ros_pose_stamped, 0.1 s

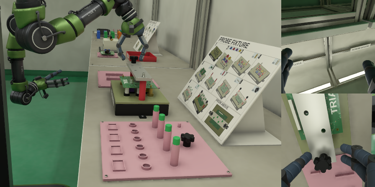R 459 -13 151, 0 1 -100, -100 10 0, 53, tips 0 -40 146, 12 31 146, -12 31 146. L 148 365 -28, 91 27 31, -32 94 14, 126, tips 0 75 145, 12 -74 147, -12 -74 147. Base. Camera 312 -1118 325, 17 95 -28, 99 -16 6
right_pose: {position: {x: 0.4589, y: -0.0128, z: 0.1514}, orientation: {x: -0.672, y: 0.741, z: 0.003, w: 0.004}}
right_gripper: {position: 0.0534}
right_thumb: {thumb_x: 0.0000, thumb_y: -0.0397, thumb_z: 0.1465}
right_index: {index_x: 0.0115, index_y: 0.0308, index_z: 0.1461}
right_middle: {middle_x: -0.0115, middle_y: 0.0307, middle_z: 0.1464}
left_pose: {position: {x: 0.1480, y: 0.3648, z: -0.0282}, orientation: {x: -0.044, y: 0.588, z: 0.173, w: 0.789}}
left_gripper: {position: 0.1261}
left_thumb: {thumb_x: 0.0000, thumb_y: 0.0751, thumb_z: 0.1455}
left_index: {index_x: 0.0115, index_y: -0.0740, index_z: 0.1466}
left_middle: {middle_x: -0.0115, middle_y: -0.0740, middle_z: 0.1466}
base: {forward: 0.0000, left: 0.0000, turn_left: 0.000}

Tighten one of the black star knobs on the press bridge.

right_pose: {position: {x: 0.4760, y: 0.0073, z: 0.1516}, orientation: {x: -0.672, y: 0.740, z: 0.001, w: 0.005}}
right_gripper: {position: 0.0481}
right_thumb: {thumb_x: 0.0000, thumb_y: -0.0336, thumb_z: 0.1455}
right_index: {index_x: 0.0115, index_y: 0.0309, index_z: 0.1461}
right_middle: {middle_x: -0.0115, middle_y: 0.0308, middle_z: 0.1463}
left_pose: {position: {x: 0.1484, y: 0.3652, z: -0.0284}, orientation: {x: -0.044, y: 0.588, z: 0.173, w: 0.789}}
left_thumb: {thumb_x: 0.0000, thumb_y: 0.0752, thumb_z: 0.1454}
left_index: {index_x: 0.0115, index_y: -0.0741, index_z: 0.1465}
left_middle: {middle_x: -0.0115, middle_y: -0.0741, middle_z: 0.1465}
base: {forward: 0.0000, left: 0.0003, turn_left: 0.000}
